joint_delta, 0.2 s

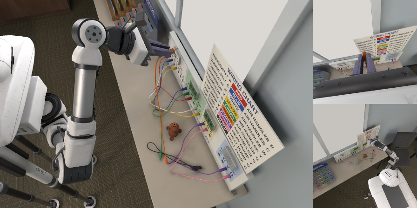R joints 62 117 -32 95 -89 92 36, 693 -10 1399, 84 18 -51, 21 -98 0, 11. Torso joints 570. Base. Camera 609 -462 1850, 6 52 -85, 99 -12 0

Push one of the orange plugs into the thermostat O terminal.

R487515496504502505524489 B500500500
